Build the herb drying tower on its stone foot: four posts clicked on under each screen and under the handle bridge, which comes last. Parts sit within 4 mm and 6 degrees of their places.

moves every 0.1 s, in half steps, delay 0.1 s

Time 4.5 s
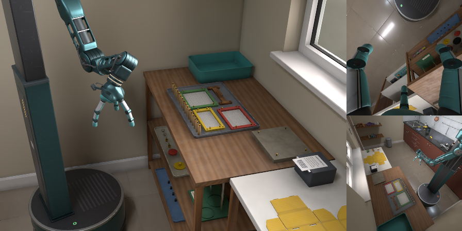C531 R441709595500600500585500552148t500416653i573542653m427542653e413670651

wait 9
R505500504500498500500
R525500525502486499500t500506500i495497500m505497500
R548498548503474498500t500512500i490494500m510494500
R562498563503466498500t500511500i490494500m510494500
R562498567503464498500t500509500i491495500m509495500
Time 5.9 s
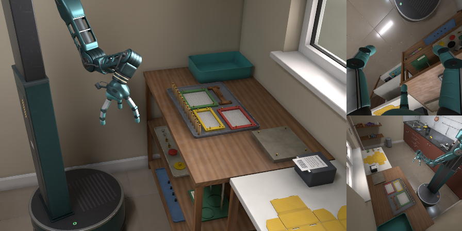C531 R448709601501600501578498563134t500425653i565538653m435538653e414671653

R556498569503464498500t500506500i491495500m509495500
R552498569503466498500t500505500i491495500m509495500
R547498570503466498500t500505500i491495500m509495500
R546496571503464498500t500507500i491495500m509495500
R542496573503464498500t500508500i491495500m509495500
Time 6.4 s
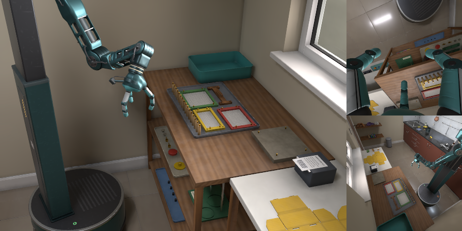C531 R462709619501600504554496584108t500434653i552530653m448530653e418673663

R539496575502466499500t500508500i490494500m510494500
R533496576502466499500t500508500i490494500m510494500
R531496577503464498500t500508499i490494495m510494495
R526496578503464498500t500508500i490494490m510494490
R524496577502466499500t500508500i490494486m510494486
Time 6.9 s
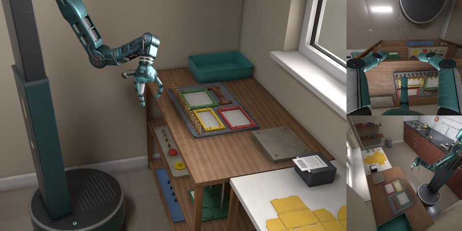C531 R472708639501600506524494597076t500447652i537521650m463521650e418675672

R519496577502466499500t500512495i490494488m510494488
R517496577502466499500t500512491i490494493m510494493
R512496577502464499500t500511487i491495497m509495497
R509494576502464499500t500511488i495497499m505497499
R505494577503466501500t500510492i496498499m504498499
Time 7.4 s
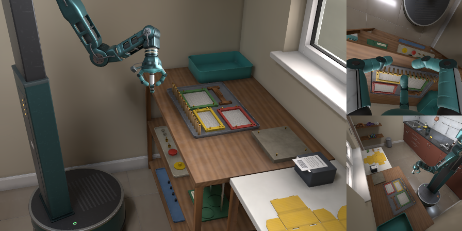C531 R477707660499600507492493599041t500464642i522513637m478513637e417677680

R503494578502466499500t500508497i498499500m502499500
R499496575502466499500t500506499
R497496575502464499500t500505500
R494494574500464500500t500496502
R489494575500466500500t500502500
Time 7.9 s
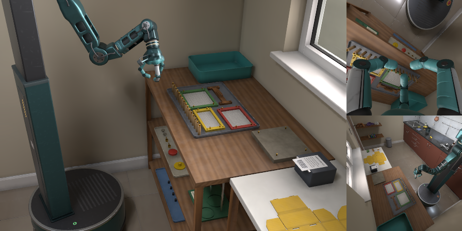C531 R477705680497600507460493592030t500476636i520511637m480511637e414678687

R486494572502466499500
R484494569502464499500
R481494568499464498500
R479494569499466498500t500501500
R475494567500466500500
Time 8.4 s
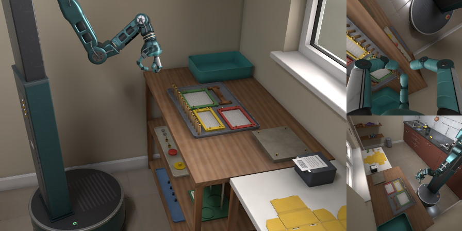C531 R473703699496600505433494574029t500477636i520511637m480511637e410679693

R473494563502466499500
R472494562502466499500
R469492561499466498500
R466492559499464498500
R465492557499464498500
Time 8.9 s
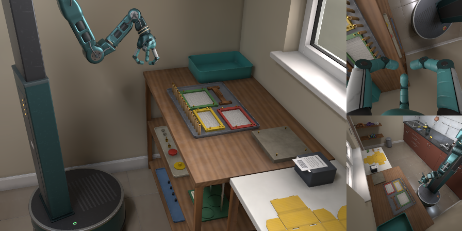C531 R466702716496600502413496550029t500478637i520511637m480511637e405680697

R463492555501466497500
R462492554501466497500
R459494551499464498500
R457492548499464498500
R456492546501466497500
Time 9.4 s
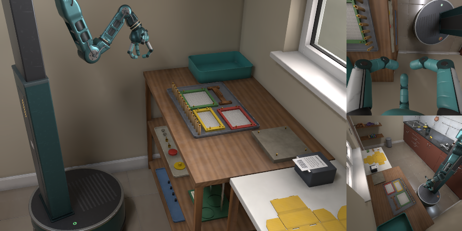C531 R455700730498600500402498519029t500478637i520511637m480511637e399681700

R458492542501468497500
R473496526499480498500
hold
R500500500
hold
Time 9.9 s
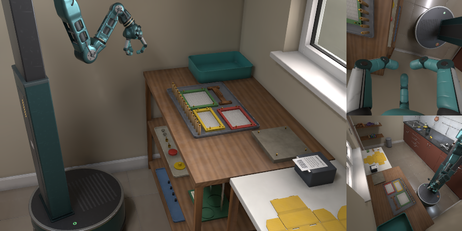C531 R448698737500600499400500501029t500478637i520511637m480511637e395682700

hold
B500500496
B500500488
B500500478
R502500499 B500500469
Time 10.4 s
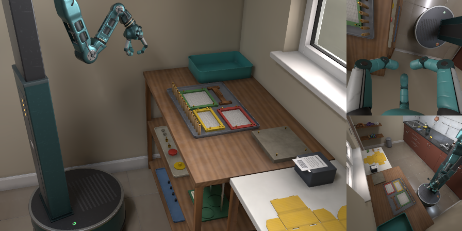C531 R450698735500600500400500503029t500478637i520511637m480511637e396682700

B500500461
B501500453
B501500446
R502500499 B500500440
B500500434
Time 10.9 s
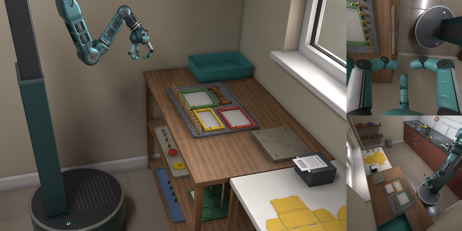C531 R459698720500600500402500520029t500478637i520511637m480511637e399682695

B500500428
B501500424
B501500421
B501500418
R500500500 B500500415
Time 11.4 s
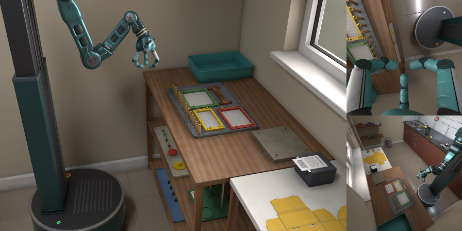C531 R468698693500600500411500545029t500478637i520511637m480511637e404682685

B500500414
B500500415
B501500416
B501500418
B501500421
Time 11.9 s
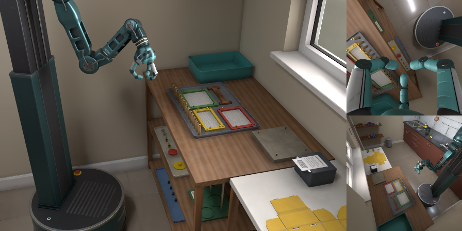C531 R469698660500600500429500571029t500478637i520511637m480511637e405682672

B500500425
B500500430
B500500436
B501500442
B501500449
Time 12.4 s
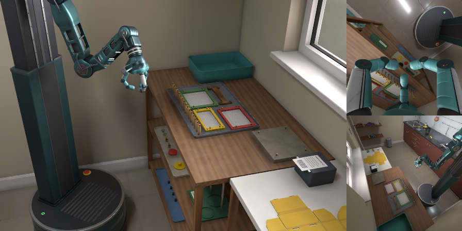C531 R461698634500600500450500586029t500478637i520511637m480511637e403682662

B500500457
R501500502 B500500465
B500500473
B500500482
B500500491
